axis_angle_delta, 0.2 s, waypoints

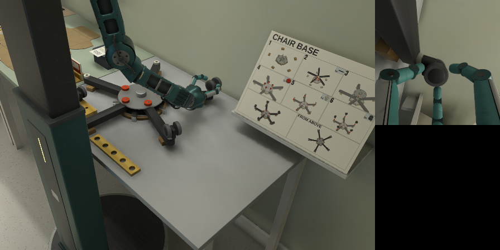R 509 -82 879, 99 15 -2, 5 -20 98, 57, tips 0 -38 152, 30 18 152, -32 19 152. Base. Camera -444 -884 1640, 57 55 -61, 71 -70 4

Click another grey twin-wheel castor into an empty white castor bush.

position: -1.7 -0.2 0.4; gripper: 6.1; thumb: 0.0 -0.1 0.0; index: 0.3 0.2 0.0; middle: -0.1 0.0 0.0
base: 0.0 0.0 0.0
